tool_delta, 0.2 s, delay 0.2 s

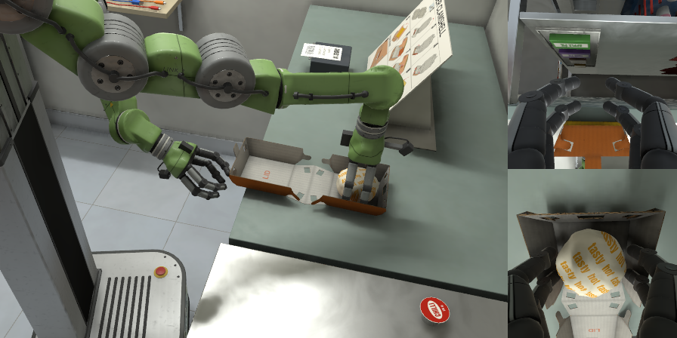R 253 734 752, 0 100 0, -26 0 -97, 91, tips 19 -54 147, 18 53 148, -18 53 147, -18 -53 148. L -55 819 830, 84 50 -20, 23 0 97, 32, tips 18 24 146, 18 -24 146, -18 -23 146, -18 23 146. Base. Camera 1616, 2 68 73, 100 -3 0

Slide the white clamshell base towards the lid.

R501501496500500500512t500495499i500507499m500507499r500494499 L500500500500500500501t500500500i500499500m500500500r500501500 B500500500
